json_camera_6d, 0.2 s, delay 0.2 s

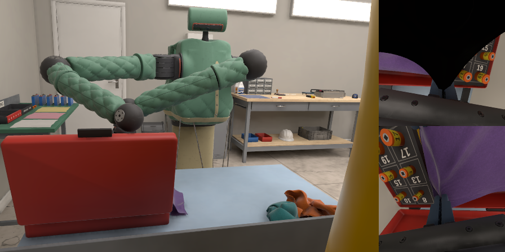R -251 170 881, -33 94 8, 92 30 27, 2. L -278 141 1003, -27 95 -14, -91 -30 -27, 3. Base. Camera 504, 4 -97 -22
{"right": {"position": [-0.251, 0.170, 0.881], "rotation": [-0.232, -0.161, 0.959, 0.916, 0.295, 0.271], "gripper": 0.002}, "left": {"position": [-0.278, 0.141, 1.003], "rotation": [0.301, -0.053, -0.952, -0.915, -0.297, -0.273], "gripper": 0.003}, "base": [0.000, 0.000, 0.000]}

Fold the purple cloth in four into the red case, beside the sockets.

{"right": {"position": [-0.281, 0.162, 0.872], "rotation": [-0.237, -0.163, 0.958, 0.878, 0.386, 0.283], "gripper": 0.001}, "left": {"position": [-0.309, 0.133, 0.996], "rotation": [0.329, -0.049, -0.943, -0.873, -0.397, -0.284], "gripper": 0.001}, "base": [0.000, 0.000, 0.000]}
